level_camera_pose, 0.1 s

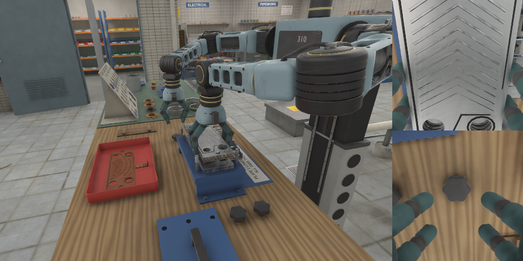R -98 340 880, 0 100 0, -99 0 -15, 44, tips 19 -30 131, 19 30 131, -19 30 131, -19 -30 131. L 34 326 614, -1 100 6, 97 -1 26, 83, tips 19 49 131, 19 -50 132, -19 -50 132, -19 49 132. Base. Camera 1291, -1 41 91, 100 3 0
R476585470500600500401500485044t500500500i500500500m500500500r500500500 L508582404499600506597499526083t500500500i500500500m500500500r500500500 B500500500

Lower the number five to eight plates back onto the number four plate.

Rt500500499i500500501m500500501 L509586404499600506597499526068t500470498i499543493m499543493r499456493
